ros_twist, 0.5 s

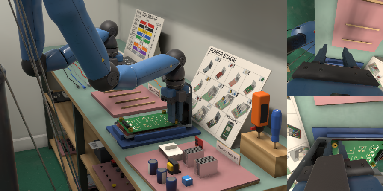R 519 -43 66, 0 0 -100, -98 -19 0, 23. L 368 252 137, 0 0 -100, 100 0 0, 50. Base. Camera -139 -1462 704, 33 88 -33, 93 -36 -3

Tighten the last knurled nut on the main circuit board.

right_twist: {linear: {x: -0.001, y: 0.002, z: 0.003}, angular: {x: 0.00, y: 0.00, z: 2.23}}
right_gripper: {position: 0.023}
left_twist: {linear: {x: 0.000, y: 0.000, z: 0.000}, angular: {x: 0.00, y: 0.00, z: 0.00}}
left_gripper: {position: 0.050}
cmd_vel: {linear: {x: 0.000, y: 0.000}, angular: {z: 0.000}}
